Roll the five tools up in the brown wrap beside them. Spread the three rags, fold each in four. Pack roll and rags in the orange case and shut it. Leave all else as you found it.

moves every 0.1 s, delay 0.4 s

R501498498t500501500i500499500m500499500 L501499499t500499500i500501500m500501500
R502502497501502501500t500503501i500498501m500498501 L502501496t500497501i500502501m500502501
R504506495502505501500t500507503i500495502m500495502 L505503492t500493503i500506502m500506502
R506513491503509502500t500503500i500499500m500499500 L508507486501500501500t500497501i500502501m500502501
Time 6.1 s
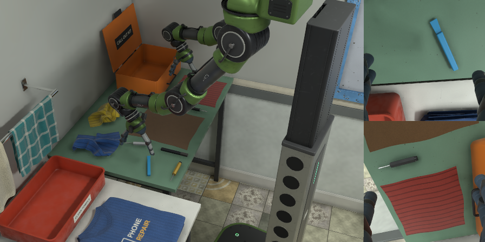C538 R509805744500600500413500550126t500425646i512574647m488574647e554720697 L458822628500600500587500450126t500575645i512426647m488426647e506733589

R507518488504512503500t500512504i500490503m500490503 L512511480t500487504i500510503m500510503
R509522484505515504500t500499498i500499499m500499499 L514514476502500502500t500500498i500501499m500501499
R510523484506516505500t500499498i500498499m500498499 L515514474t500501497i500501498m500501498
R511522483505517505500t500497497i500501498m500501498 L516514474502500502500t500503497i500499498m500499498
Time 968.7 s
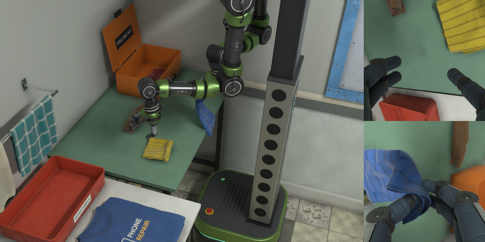C538 R526806708446582520423443528000t500493646i512505647m488505647e600757767 L463810641464588530568547443061t500540646i512461647m488461647e554758655

R486510506500500499500
R486511506499500499500
R486510505
R488510505
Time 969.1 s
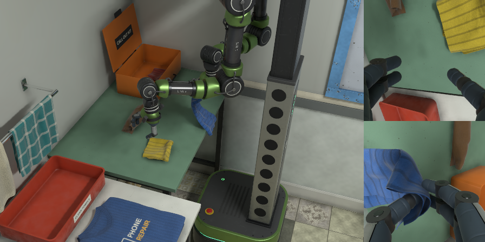C538 R521809710447583519422444529000t500493646i512505647m488505647e599757765 L463810641464588530568547443061t500540646i512461647m488461647e554758655

R491509504500500500500
R494509504
R498508501
R503507500
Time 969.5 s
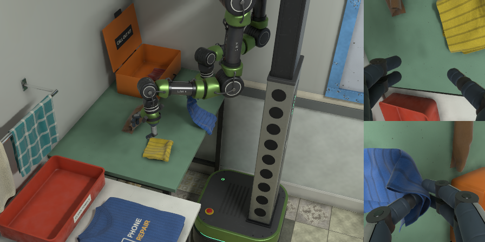C538 R516814712449584519422445529000t500493646i512505647m488505647e597758762 L463810641464588530568547443061t500540646i512461647m488461647e554758655

R507506498500500500500
R511506497
R510504497
R507502499
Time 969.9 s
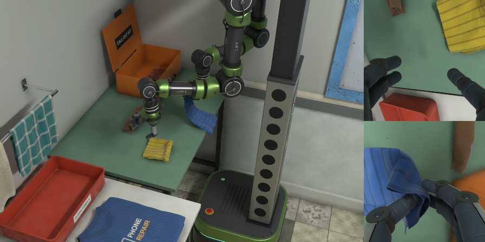C538 R513817713449584519421445529000t500493646i512505647m488505647e596758761 L463810641464588530568547443061t500540646i512461647m488461647e554758655

hold
hold
hold
hold
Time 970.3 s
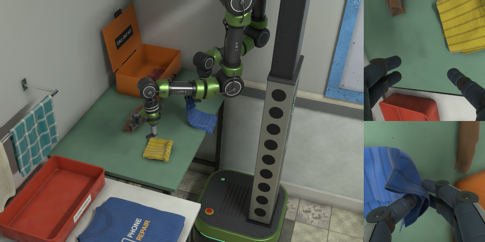C538 R515819712449584519421445529000t500493646i512505647m488505647e596758762 L463810641464588530568547443061t500540646i512461647m488461647e554758655

R505500499
R508501498
R511502497
R512503496500500501500
R513504496
R513504496500500501500
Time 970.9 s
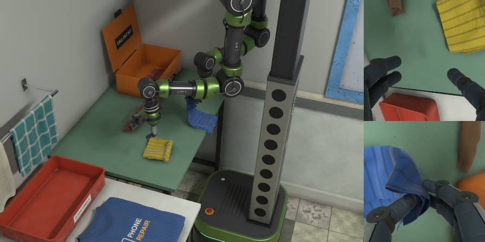C538 R517819712449584519421445529000t500493646i512505647m488505647e597758763 L463810641464588530568547443061t500540646i512461647m488461647e554758655

R514505497500500501500
R514505497
R514506496500500502500
R514506496
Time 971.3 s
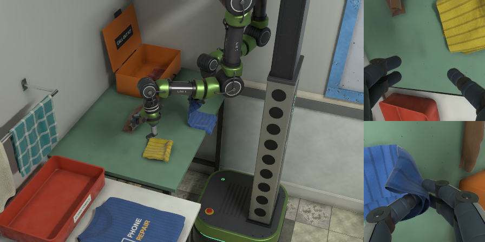C538 R520820711448583519422445529000t500493646i512505647m488505647e598757764 L463810641464588530568547443061t500540646i512461647m488461647e554758655

R514507495501499502500
R514507496
R514508496501500502500
R514509496
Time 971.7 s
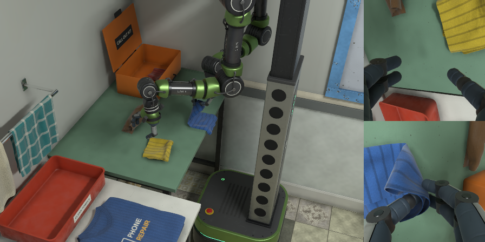C538 R524822709447583519423444529000t500493646i512505647m488505647e599757766 L463810641464588530568547443061t500540646i512461647m488461647e554758655

R514510496500500502500
R514510496500500502500
R514511496501500502500
R513511496501500502500
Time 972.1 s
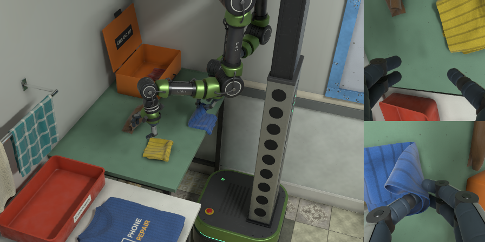C538 R529825708445581520424442528000t500493646i512505647m488505647e600757768 L463810641464588530568547443061t500540646i512461647m488461647e554758655

R512511496501500503500
R512510496
R511510496501500503500
R511511496501500504500
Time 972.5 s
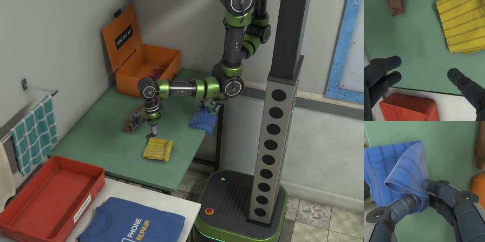C538 R534829706443580521425440528000t500493646i512505647m488505647e600757769 L463810641464588530568547443061t500540646i512461647m488461647e554758655

R510511497501500504500
R510511497501500504500
R509510497501500503500
R509510497501499503500
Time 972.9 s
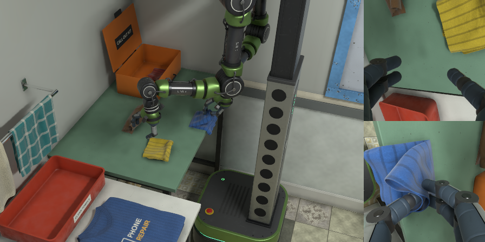C538 R537833705441578522427437527000t500493646i512505647m488505647e599757770 L463810641464588530568547443061t500540646i512461647m488461647e554758655

R508509498501500503500
R507508499
R505505499
hold
